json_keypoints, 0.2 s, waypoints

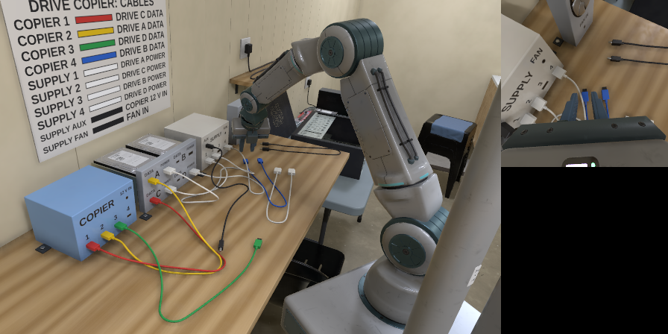R 673 41 59, 44 -16 -88, -33 -94 1, 25. Base. Camera -248 565 548, 76 -45 -47, -48 -88 6
{"arm": {"points": [619.9, 59.9, 164.8, 680.3, 61.7, 58.7, 665.3, 19.4, 58.9]}, "base": [0.0, 0.0, 0.000]}

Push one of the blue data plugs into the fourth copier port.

{"arm": {"points": [625.4, 40.4, 161.5, 675.2, 46.4, 50.2, 660.2, 4.1, 50.3]}, "base": [-0.1, 0.0, 0.000]}
